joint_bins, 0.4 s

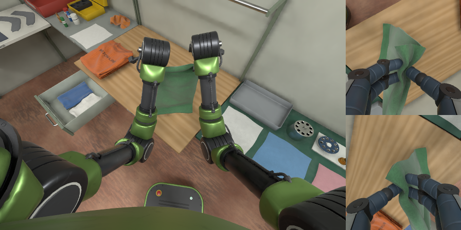R joints -24 32 110 -19 -88 -166, 647 -26 1189, 29 0 -96, -96 -2 -29, 2, tips 0 -9 143, 12 10 145, -12 10 145. L joints -16 25 124 -33 -98 -161, 590 168 1189, 27 12 -96, 87 39 29, 4, tips 0 11 143, 12 -9 144, -12 -9 145. Torso joints 690. Base. Head 8 60. Camera 101 10 1679, 49 7 -87, 14 -99 0

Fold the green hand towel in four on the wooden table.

131 129 105 133 148 133 0 128 128 128 128 128 128 128 128 128 135 125 110 134 148 135 0 128 128 128 128 128 128 128 128 128 128 128 128 128 128 128
